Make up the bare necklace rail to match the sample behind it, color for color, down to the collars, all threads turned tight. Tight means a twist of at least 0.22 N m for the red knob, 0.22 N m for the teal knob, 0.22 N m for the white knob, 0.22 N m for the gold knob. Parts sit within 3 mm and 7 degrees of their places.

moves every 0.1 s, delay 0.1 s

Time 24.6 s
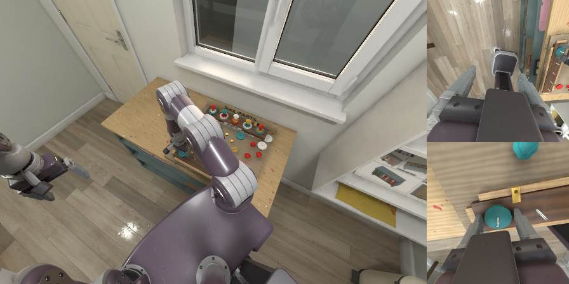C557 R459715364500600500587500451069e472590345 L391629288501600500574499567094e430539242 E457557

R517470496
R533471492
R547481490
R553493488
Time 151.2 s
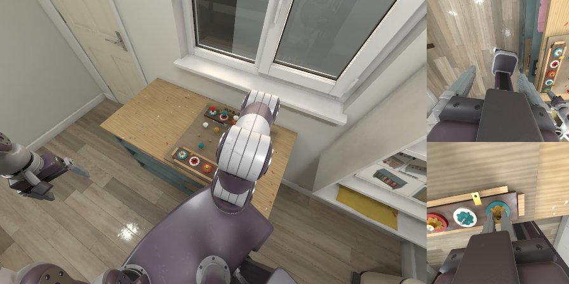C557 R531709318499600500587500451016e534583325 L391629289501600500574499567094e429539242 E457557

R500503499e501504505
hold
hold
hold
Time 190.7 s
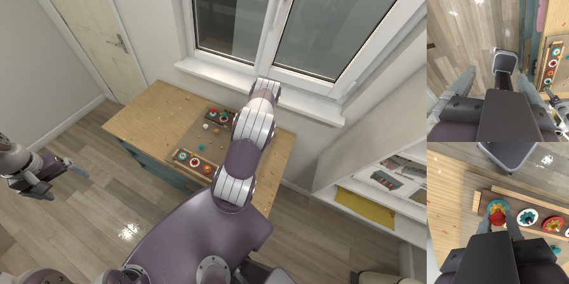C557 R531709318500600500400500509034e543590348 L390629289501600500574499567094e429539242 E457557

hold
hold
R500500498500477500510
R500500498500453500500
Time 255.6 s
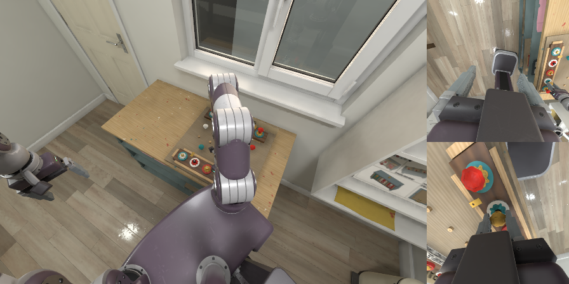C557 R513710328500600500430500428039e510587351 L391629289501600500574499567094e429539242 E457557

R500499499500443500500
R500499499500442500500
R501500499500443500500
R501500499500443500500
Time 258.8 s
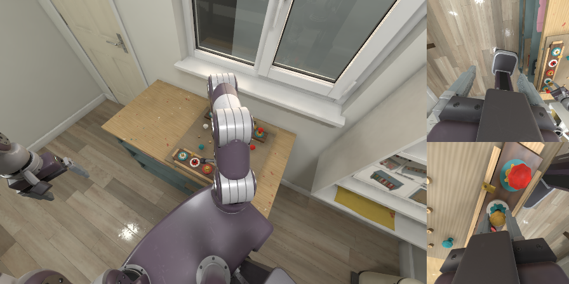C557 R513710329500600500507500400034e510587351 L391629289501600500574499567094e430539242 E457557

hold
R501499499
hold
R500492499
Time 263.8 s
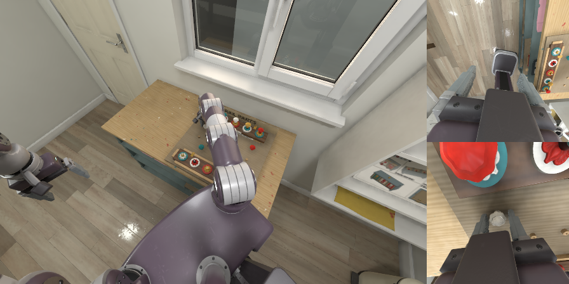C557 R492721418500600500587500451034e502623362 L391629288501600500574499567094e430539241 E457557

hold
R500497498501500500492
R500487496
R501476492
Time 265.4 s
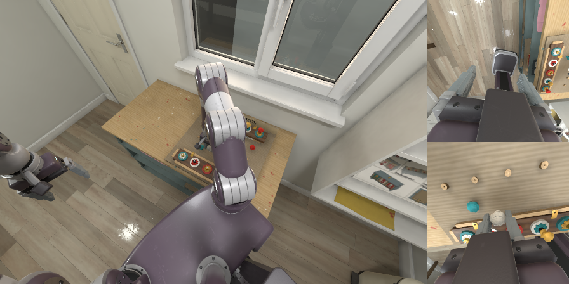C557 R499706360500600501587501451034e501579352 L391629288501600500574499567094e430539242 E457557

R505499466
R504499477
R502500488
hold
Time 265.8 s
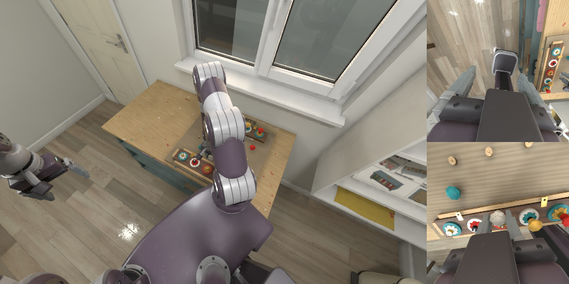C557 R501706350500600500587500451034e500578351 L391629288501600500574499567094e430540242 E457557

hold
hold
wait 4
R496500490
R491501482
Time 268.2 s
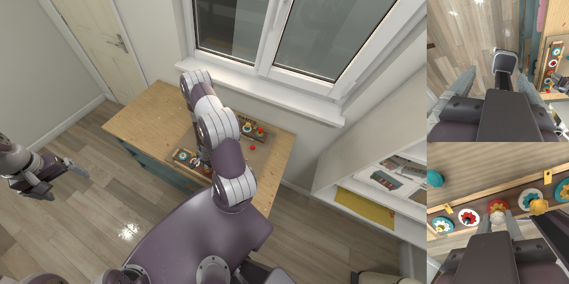C557 R495709339500600500575500434034e491583349 L391629288501600500574499567094e430540242 E457557

R501501498500555500500
R501501498501555500500
R501501498501554500500
R501501498500555500500
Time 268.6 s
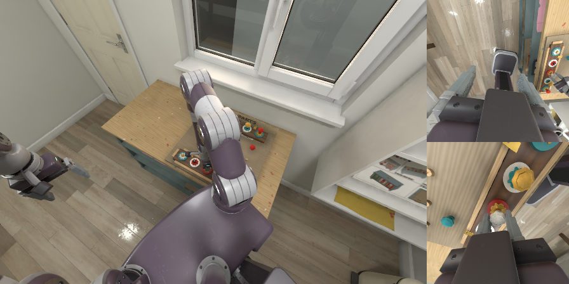C557 R495709339500600500497500400034e491583348 L391629288501600500574499567094e430540242 E457557

R501501498500555500500
R501501497500555500500
R501501497500551500500
R501501497500533500500
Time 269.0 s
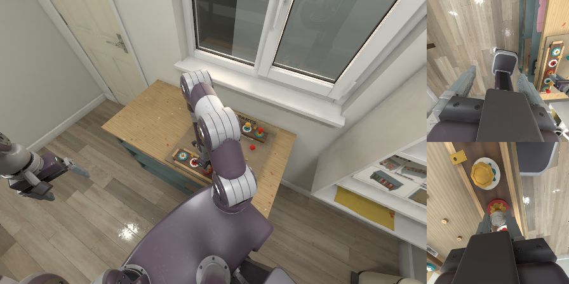C557 R495709339499600500435500424034e491583348 L391629288501600500574499567094e430540242 E457557

hold
hold
hold
R501501497500477499510e497502504 Le500501500
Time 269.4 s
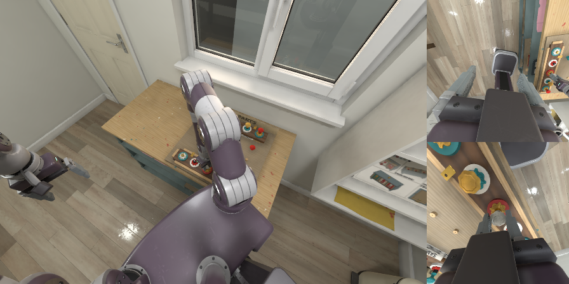C557 R495709339499600501421500439034e491583348 L391629288501600500574499567094e430540242 E457557

R501501497500454499509
R500501497499444499500
R500499500500443500500
R500499500500443500500
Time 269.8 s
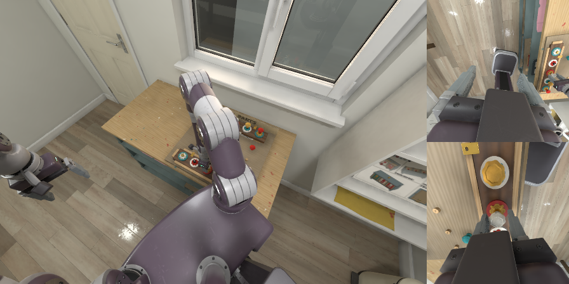C557 R495710339500600500483500402043e490583349 L391629288501600500574499567094e430540242 E457557

R501499499500443500500
R500499499500443500500
R500499499500442500500
R500499500500442500500
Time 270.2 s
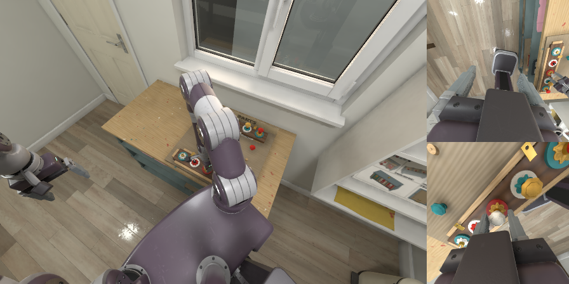C557 R495710339500600501562501421043e490583349 L391629288501600500574499567094e430540242 E457557

R501499500500443499500
R501499499500443499500
R500500499499442500500
R500500499499442500500
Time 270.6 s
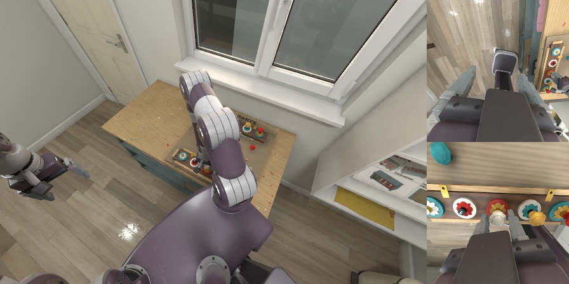C557 R495710339500600500600500493043e490583349 L391629288501600500574499567094e430540242 E457557

R500499499500443500500
R500499499500442500500
R500499499500443499500
R501499500500443499500
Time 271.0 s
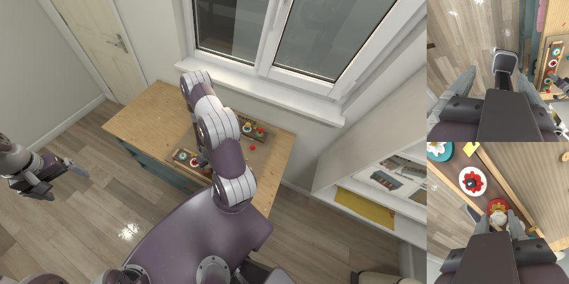C557 R495710339500600500579500561043e490583348 L391629288501600500574499567094e430540242 E457557

R500499500500442500500
R500500500500443500500
R500500499500443500500
R501499499500442500500
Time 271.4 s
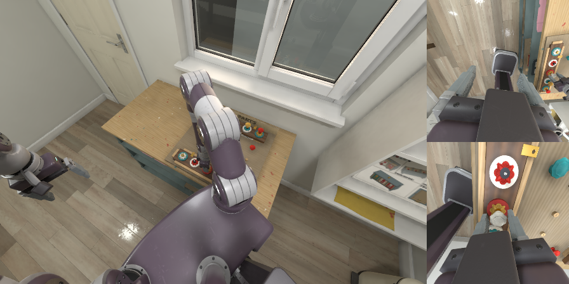C557 R495710339500600500498500600043e490583348 L391629288501600500574499567094e430540242 E457557

R501499499500442500500
R500499499500442500500
R500499499500451500486
R500499499501489500500e498501503 Le500501500
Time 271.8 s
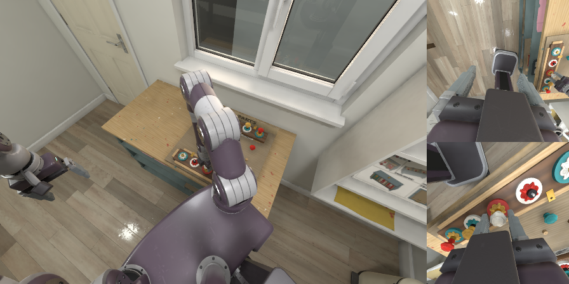C557 R495710339500600500427500568043e490583348 L391629288501600500574499567094e430540242 E457557

R501499499501531500500
R500499499500553500500
R500499499500558500500
R500499499501558500494
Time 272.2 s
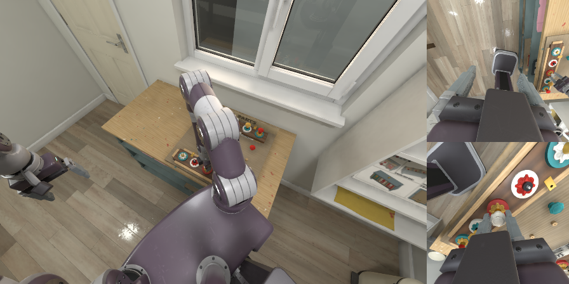C557 R495710339500600500477500597034e490583349 L391629288501600500574499567094e430540242 E457557

R500500499501558500500
R501499499500558501500
R501499499500557501500
R501499498500558500500
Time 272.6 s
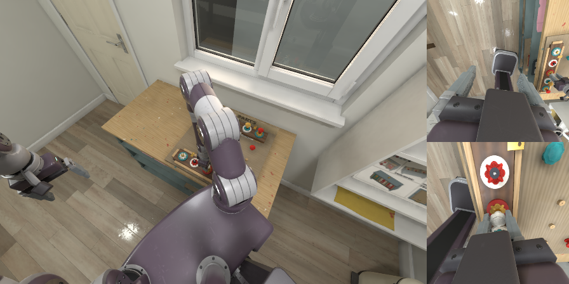C557 R495710339500600500557500582034e491583348 L391629288501600500574499567094e430540242 E457557

R501499498500558500500
R500499498500558500500
R500499498500557500500
R500499498500558500500
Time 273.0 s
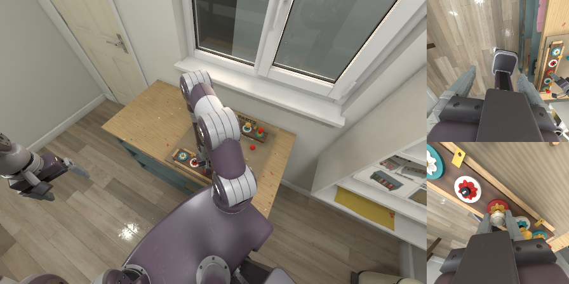C557 R495710339500600500599500512034e490583348 L391629288501600500574500567094e430540241 E457557

R500499498500557500500e498501503 Le499501501
R500499498500556500500
R500499498500558500500
R499499498500558500500
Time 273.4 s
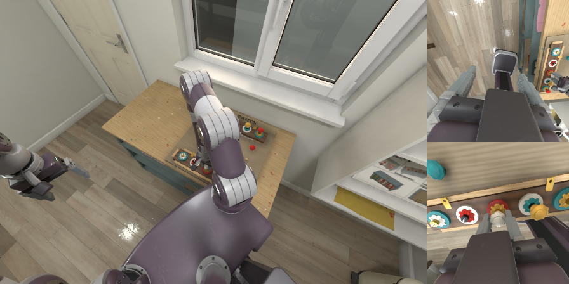C557 R495710339500600500575500434034e490583349 L391629288501600500574500567094e430540241 E457557

R499499498500557500500
R499499498500556500500
R499499499501557500500
R499499499501558500500
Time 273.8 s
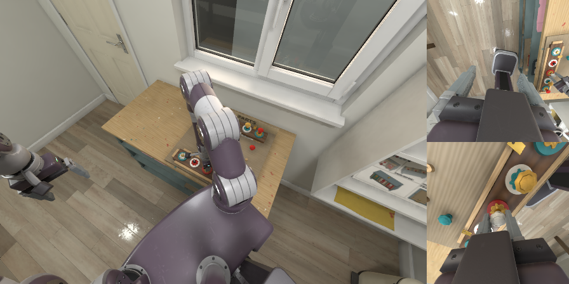C557 R495710339500600500513500401034e490583348 L391629288501600500574500567094e429540242 E457557

R499499499501558500500
R499499499501558501500
R499499499501553501500
R499499499501534500500
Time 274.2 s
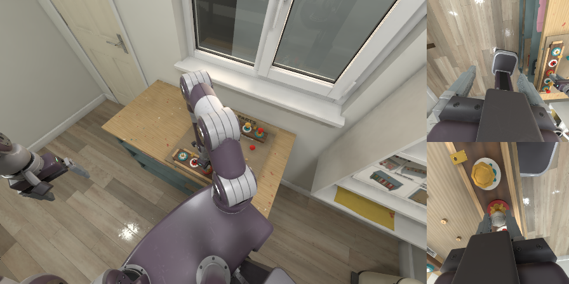C557 R495710339500600500429500430034e490583348 L391629288501600500574499567094e430540242 E457557

R499499499500514500500
R499499499500502500500
hold
R500499499500495500510
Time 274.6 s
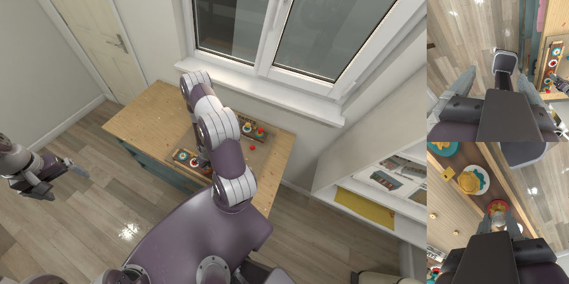C557 R495710339500600500420500439034e490583348 L391629288501600500574499567094e430540242 E457557

R500499499500476500500
R500499499500455500500
R500499499500444500500e498501503 Le500501500
R500500500500443500500
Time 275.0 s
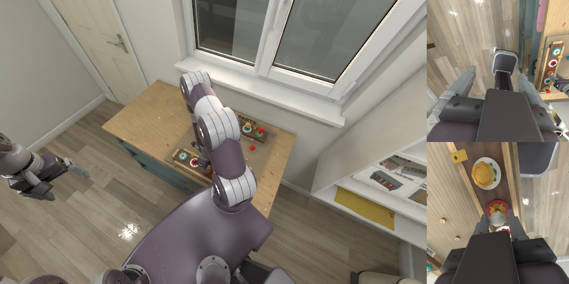C557 R495710339500600500462500407044e490583349 L391630288501600500574499567094e430540242 E457557

R500500500500442500500
R500499499500442500500
R501499499500442500500
R501499499500443500500
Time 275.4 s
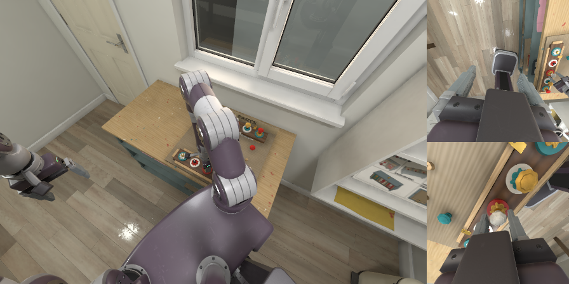C557 R495710339500600500544500410044e490584349 L391630288501600500574499567094e430540242 E457557

R500499499500443500500
R500499499500443500500
R500499499500442500500
R501499499500443500500
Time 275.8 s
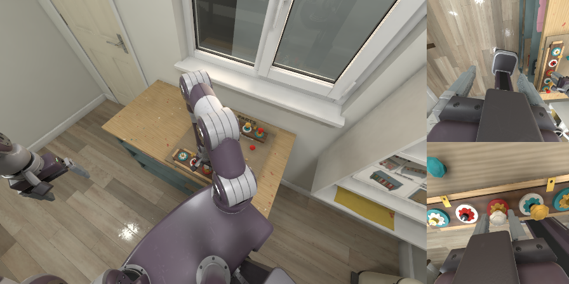C557 R495710339500600500596501472044e490584349 L391630288501600500574499567094e430540242 E457557

R501500499500443499500
R500500500500443499500
R500499500500443499500
R500499499500443500500
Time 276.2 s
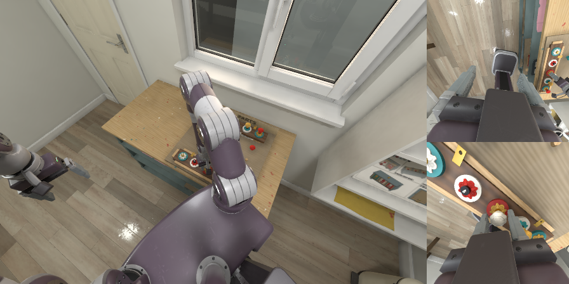C557 R495710339500600500585500553044e490584348 L391630288501600500574499567094e430540242 E457557

R500499498500443500500
R501499499500442500500
R501499499500444499500
R500499499500443499500
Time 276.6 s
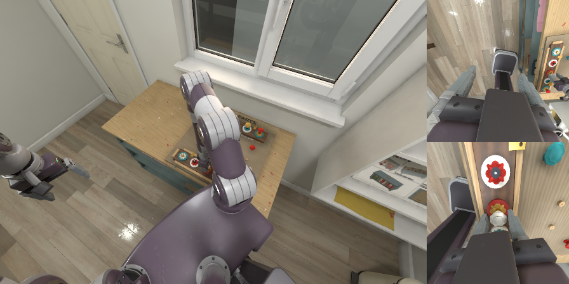C557 R495710339500600500518500598044e490584348 L391630288501600500574499567094e430540242 E457557

R500499499500443500500
R500500499500442500500
R501500499500443500500
R501499499500450500486
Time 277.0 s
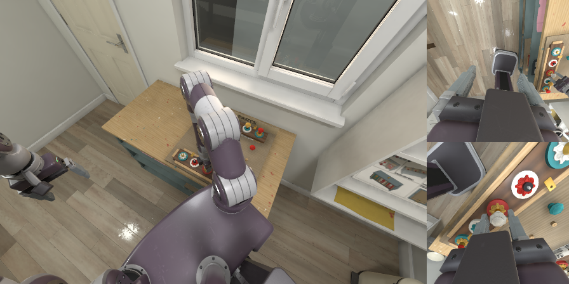C557 R495710339500600500438500579044e490584348 L391630288501600500574499567094e430540242 E457557

R500499500500490500500
R500499499500532500500e497501503 Le500501500
R500499499501553500500
R500499499500557500495
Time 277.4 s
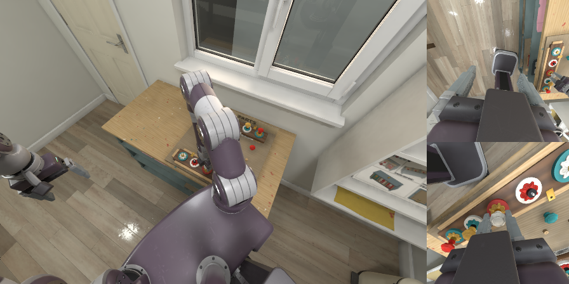C557 R495710339500600500458500591034e490584349 L391630288501600500574499567094e430540242 E457557

R500499499500558500500
R500499499500558500500
R500499499500557500500
R500499499500557500500
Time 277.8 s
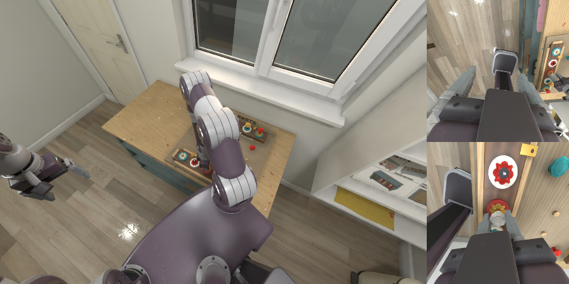C557 R495710339500600500530500595034e490584349 L391630288501600500574499567094e430540242 E457557

R500499499500557500500
R500499499500557500500
R500499498500557500500
R500499498501557500500
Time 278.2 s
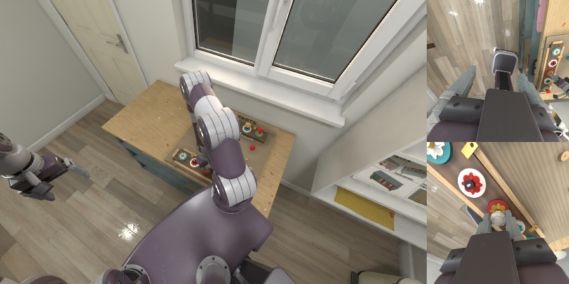C557 R495710339500600500594500533034e490584348 L391630288501600500574499567094e430540242 E457557

R500499498501558500500
R500499498500558500500
R500499498500557500500
R500499498500558500500e499501503 Le500501500
